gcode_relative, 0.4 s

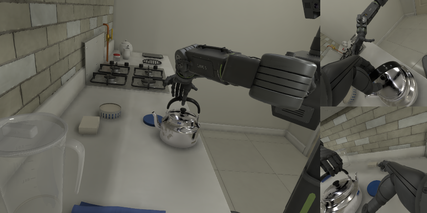R 484 185 1054, -51 64 -57, 73 67 10, 81, tips 13 -31 89, 18 110 90, 3 110 91, -11 111 88, -26 105 70. L 367 331 1070, 0 0 -100, -62 79 0, 24, tips 13 -18 104, 17 -55 105, 3 -55 104, -11 -59 102, -25 -53 92. Camera -47 971 1366, 58 -71 -40, -74 -67 12

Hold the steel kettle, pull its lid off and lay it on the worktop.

T1 G91 G1 X-0.4 Y-0.2 Z0.1
T2 G91 G1 X-27.3 Y29.3 Z-0.9 A0.0 B0.0 C0.0 S30.1
T2 M100 (thumb) -1.2 -2.5 0.1
T2 M100 (index) 1.1 -0.3 0.0
T2 M100 (middle) 0.0 -1.0 -0.4
T2 M100 (little) 0.6 -3.1 -0.1
